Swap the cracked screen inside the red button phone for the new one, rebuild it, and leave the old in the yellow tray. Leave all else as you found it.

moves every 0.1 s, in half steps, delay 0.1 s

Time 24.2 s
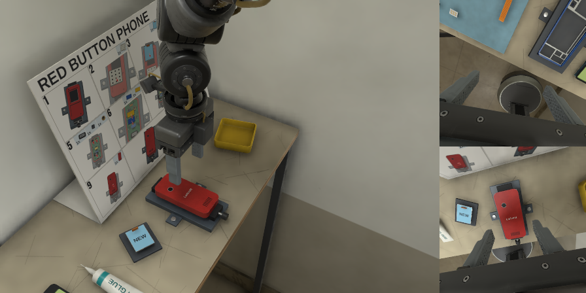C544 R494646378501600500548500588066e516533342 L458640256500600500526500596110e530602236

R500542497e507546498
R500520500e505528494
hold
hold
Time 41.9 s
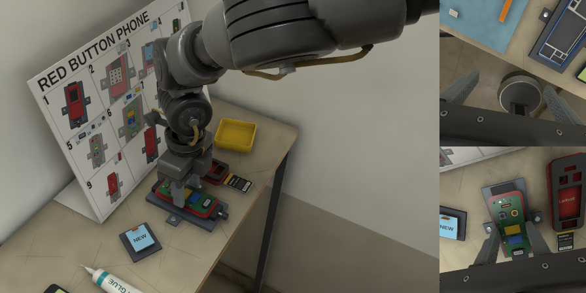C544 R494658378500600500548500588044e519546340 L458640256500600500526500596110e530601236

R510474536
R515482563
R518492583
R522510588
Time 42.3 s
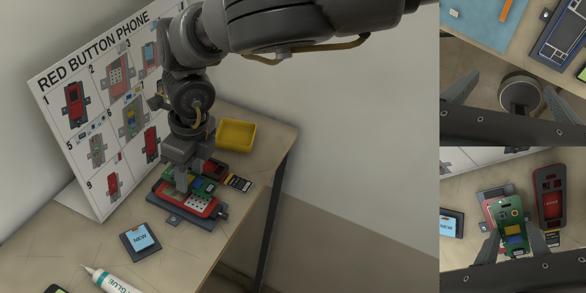C544 R496654387500600500548500588044e519545348 L458640256500600500526500596110e530601236

R521524583e518524583
R515534557
R505534530
R503528508
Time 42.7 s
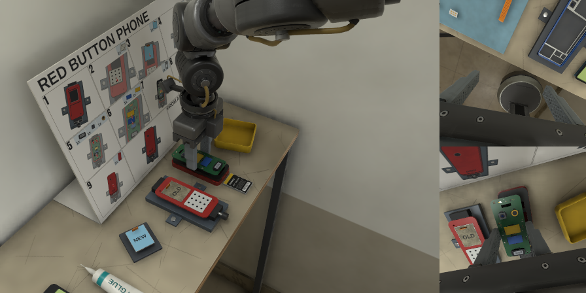C544 R499659401500600500548500588044e523550361 L458640256500600500526500596110e530601236

R501516501
R500508497
hold
hold
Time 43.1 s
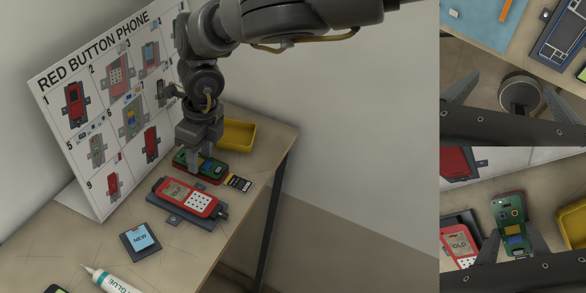C544 R499662402500600500548500588044e524552362 L458640256500600500526500596110e530601236

R500502500500500500510
R500502500500500500507
hold
hold
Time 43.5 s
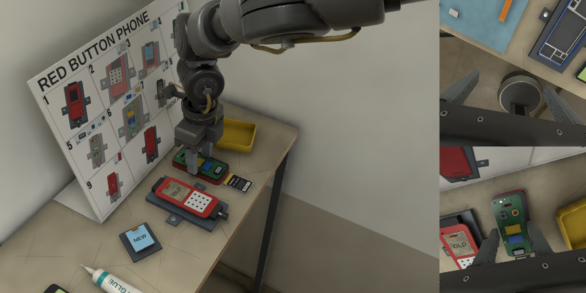C544 R499662402500600500548500588051e524552361 L458640256500600500526500596110e530601236

R500494500
R500482500
R496470496
R490462485
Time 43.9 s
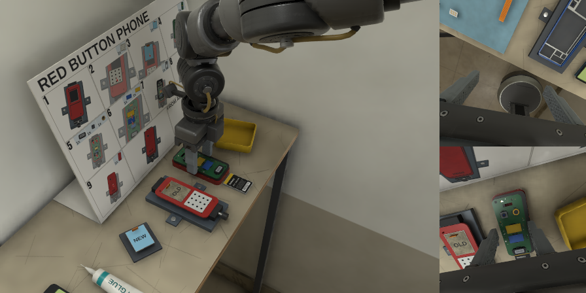C544 R499660402500600500548500588051e522550360 L458640256500600500526500596110e530601236

R476464464500500500469
R461476442
R452488431
R451498430e490490466
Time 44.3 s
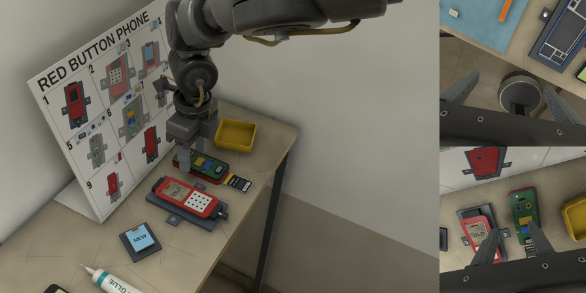C544 R493654393500600500548500588043e520546352 L458640256500600500526500596110e530601236

R458504442
R473508461
R487508479
hold
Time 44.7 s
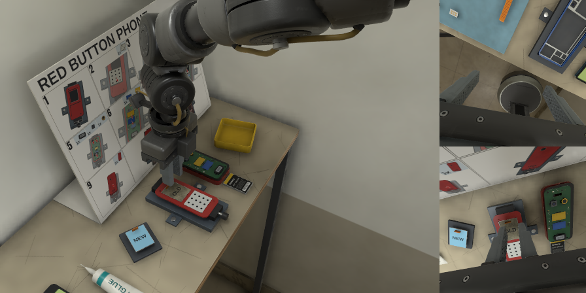C544 R486655383500600500548500588020e519545348 L458640256500600500526500596110e530601236

hold
hold
R500516500499500501500
R501530501
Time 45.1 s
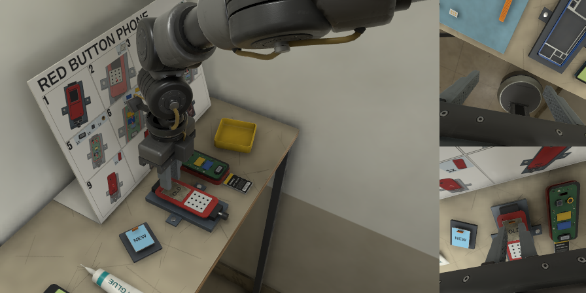C544 R486655382500600500548500588020e519546348 L458640256500600500526500596110e530601236

R501528501
R499514501
R500506500
hold
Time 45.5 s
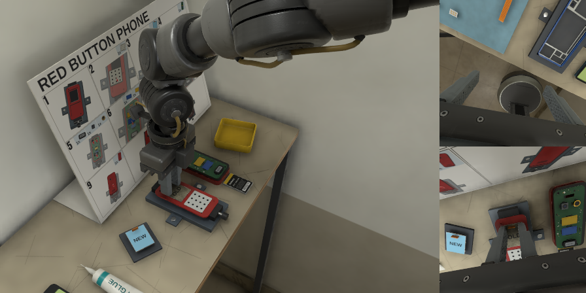C544 R486660382500600500548500588020e521550350 L458640256500600500526500596110e530601236

R500502500500500500486
hold
hold
hold
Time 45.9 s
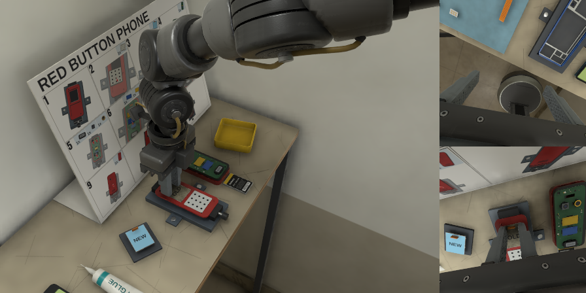C544 R486660382500600500548500588013e521550350 L458640256500600500526500596110e530601236

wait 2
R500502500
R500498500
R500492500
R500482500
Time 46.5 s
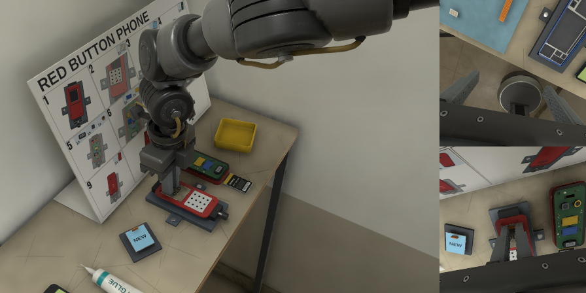C544 R486660382500600500548500588011e520549350 L458640256500600500526500596110e530601236

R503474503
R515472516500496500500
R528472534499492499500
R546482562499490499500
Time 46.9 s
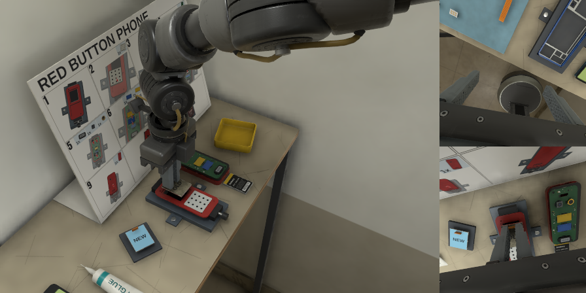C544 R487655384499600500547501589011e519545349 L458640256500600500526500596110e530601236

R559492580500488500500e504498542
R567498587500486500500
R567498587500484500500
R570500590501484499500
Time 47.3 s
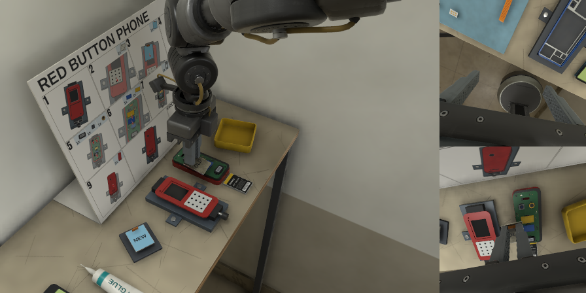C544 R499653401500600499538501592009e521546358 L458640256500600500526500596110e530601236

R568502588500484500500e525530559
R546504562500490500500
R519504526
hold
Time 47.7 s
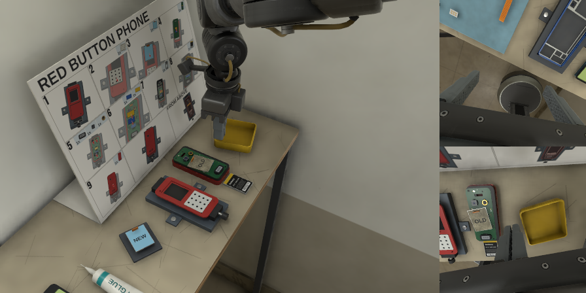C544 R510654415500600499530501595002e524550367 L458640256500600500526500596110e530601236

R500498497
R498498496500500500518
R488500489
R475502474500502500500
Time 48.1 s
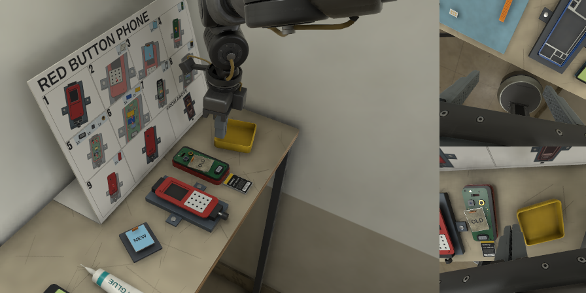C544 R510653415500600499530501595002e524550367 L458640256500600500526500596110e530601236

R456502453500506500500
R440502438501508499500
R446506444
R463510460501504501500
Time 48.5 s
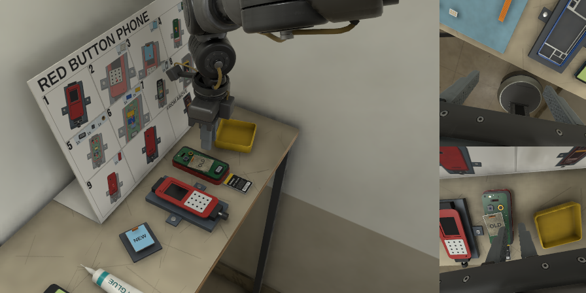C544 R500654405500600500534500594020e522550360 L458640256500600500526500596110e530601236

R484508482
hold
hold
hold
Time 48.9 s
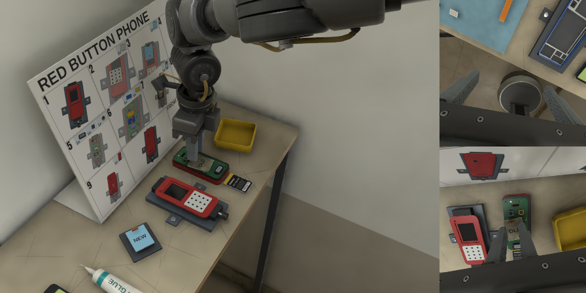C544 R497655402500600500535500594020e522550358 L458640256500600500526500596110e530601236

hold
R500516500
R501532501
R503532503
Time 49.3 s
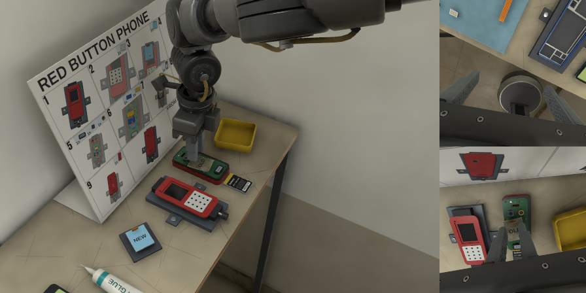C544 R497657402500600500535500594020e523553360 L458640256500600500526500596110e530601236

R500516503500498500500
R500506500
hold
hold
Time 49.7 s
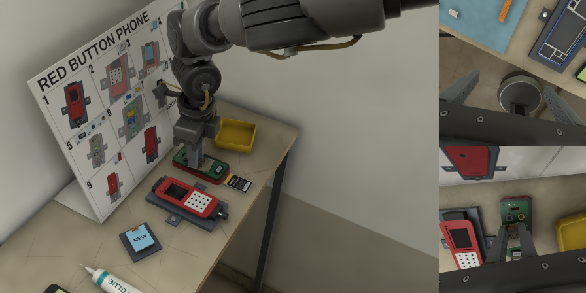C544 R497661402500600500534500594020e524554361 L458640256500600500526500596110e530601236

R500500500500500500486
hold
hold
hold
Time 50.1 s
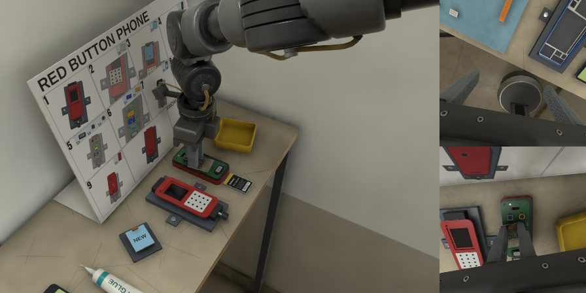C544 R497661402500600500534500594011e524554361 L458640256500600500526500596110e530601236

hold
hold
R500498500
R500492500
R506478508
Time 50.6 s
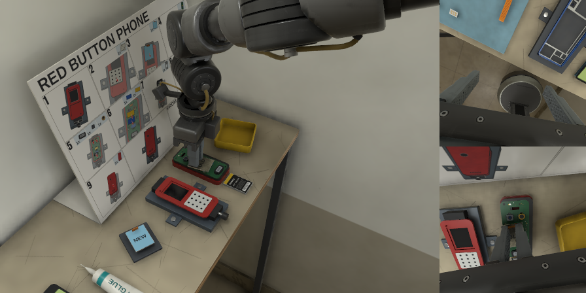C544 R497660402500600500534500594011e524554360 L458640256500600500526500596110e530601236

R518462519500496500500e490470499
R537462540500494500500
R557474562499492499500
R572492578499490499500
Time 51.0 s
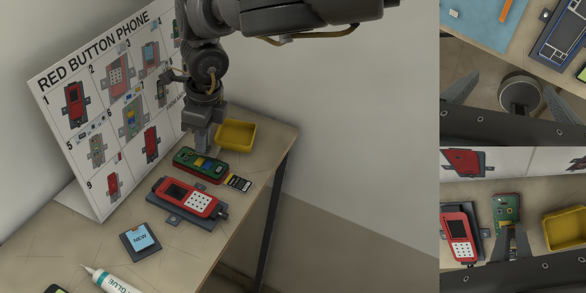C544 R504653409500600500531500595011e523550363 L458640256500600500526500596110e530601236

R574506582500490500500
R560518567500492500500
R538524541500494500500
R518522516
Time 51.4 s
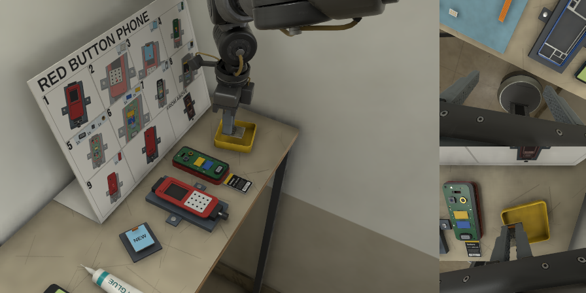C544 R516656423500600499525501597011e528554373 L458640256500600500526500596110e530601236

Re507518501
hold
hold
hold
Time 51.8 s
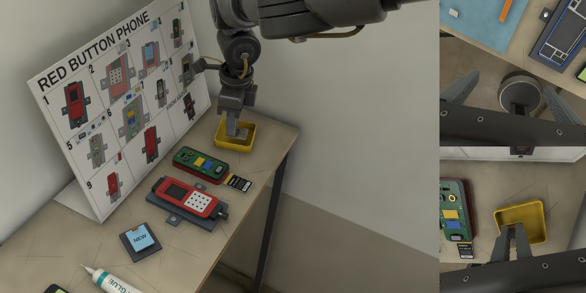C544 R516658424500600500524500597011e529557374 L458640256500600500526500596110e530601236

R503508503
R506518503500498500500
R506528503
R501532501
